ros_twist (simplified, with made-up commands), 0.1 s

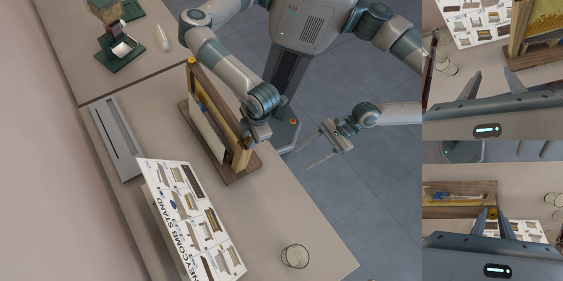R 669 -17 341, -1 0 -100, 71 70 0, 31. L 599 195 238, 54 -45 -72, -67 -74 -4, 66. Base. Camera 1086 12 1178, -39 -16 -91, -40 91 1

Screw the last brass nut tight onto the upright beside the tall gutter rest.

right_twist: {linear: {x: 0.000, y: -0.009, z: 0.000}, angular: {x: -0.01, y: -0.01, z: -2.05}}
right_gripper: {position: 0.024}
left_twist: {linear: {x: 0.000, y: 0.000, z: 0.000}, angular: {x: 0.00, y: 0.00, z: 0.00}}
left_gripper: {position: 0.066}
cmd_vel: {linear: {x: 0.000, y: 0.000}, angular: {z: 0.00}}
